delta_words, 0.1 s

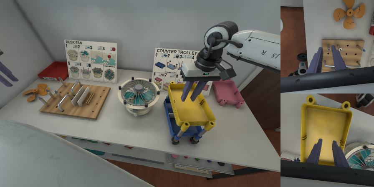R 214 368 306, 0 100 0, -100 0 -3, 32. L -655 363 408, 0 100 0, -3 0 100, 28. Base. Head 23 48. Camera 598, 0 74 67, 100 0 0

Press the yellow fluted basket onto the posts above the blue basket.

R right 13 down 29 away 5 tipaway 0 L right 0 B500500500
